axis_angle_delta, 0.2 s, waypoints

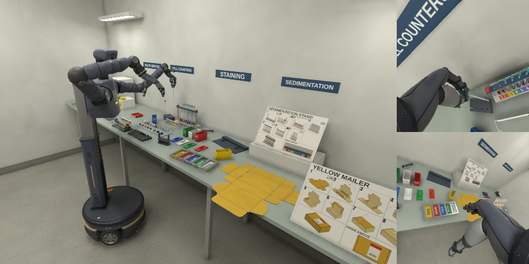R 424 -331 496, 0 0 -100, 100 0 0, 96, tips 15 -12 123, 21 106 124, 4 106 125, -13 107 122, -28 104 102. L 572 567 403, -2 1 -100, -69 -72 1, 4, tips 14 -36 126, 23 -53 125, 5 -56 126, -10 -42 61, -22 -40 55. Base. Camera 511 -1730 777, 14 92 -36, 99 -14 2

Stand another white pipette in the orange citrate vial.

right position: 0.1 0.0 0.0; rotation: 0.92 0.39 0.10 0.1; thumb: 0.0 0.0 0.0
left position: 4.1 -2.6 1.4; rotation: 0.02 0.11 -0.99 4.5; gripper: 0.0; thumb: 0.0 -0.5 -0.1; index: -0.1 0.3 -0.1; middle: 0.0 0.2 -0.1; ring: 0.0 0.0 0.0; little: 0.0 0.0 0.0
base: 0.0 0.0 0.0
